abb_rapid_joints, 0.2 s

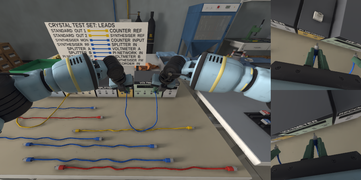R joints 131 29 -99 84 -98 64 -117, 674 -121 105, 43 18 -89, -3 -98 -21, 13. L joints 127 20 -93 79 78 -67 66, 673 50 106, 43 -19 -89, 1 -98 21, 13. Torso joints 329. Base. Head 0 37. Camera 226 0 444, 80 0 -60, 0 -100 0
T_ROB_R: MoveAbsJ [131.1,29.0,-98.6,83.6,-97.5,63.5,-117.4], vmax, fine, tool0;
T_ROB_R: g_MoveTo 12.8;
T_ROB_L: MoveAbsJ [127.5,19.8,-92.9,78.7,78.2,-67.5,65.5], vmax, fine, tool0;
T_ROB_L: g_MoveTo 12.8;
Set_torso [328.9];
Set_base [0.0,0.0,0.0];
Set_head [-0.1,36.7];

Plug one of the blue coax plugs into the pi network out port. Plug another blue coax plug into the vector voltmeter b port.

T_ROB_R: MoveAbsJ [127.4,28.4,-99.4,82.4,-99.3,59.4,-118.4], vmax, fine, tool0;
T_ROB_R: g_MoveTo 0.0;
T_ROB_L: MoveAbsJ [124.0,18.8,-94.2,77.2,76.3,-63.6,64.5], vmax, fine, tool0;
T_ROB_L: g_MoveTo 0.0;
Set_torso [330.6];
Set_base [-0.1,0.1,0.0];
Set_head [0.0,36.8];
